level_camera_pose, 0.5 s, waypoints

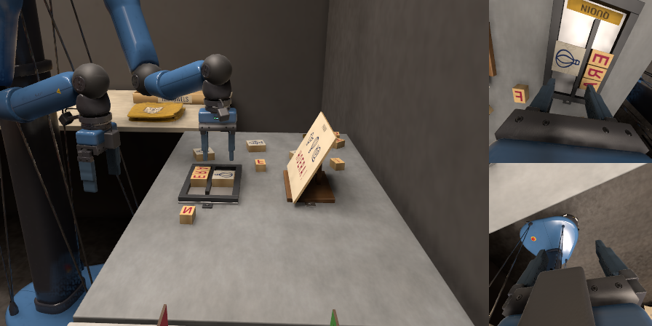R -326 377 892, 0 100 0, -22 0 -98, 94. L -66 371 1039, 0 100 0, -100 0 -3, 57. Base. Camera 439, 0 35 94, 100 -1 0
R418594473500600500478500402094 L483593510500600500400500497057 B500500500

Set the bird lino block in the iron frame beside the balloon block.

L470596549500600500405500470057
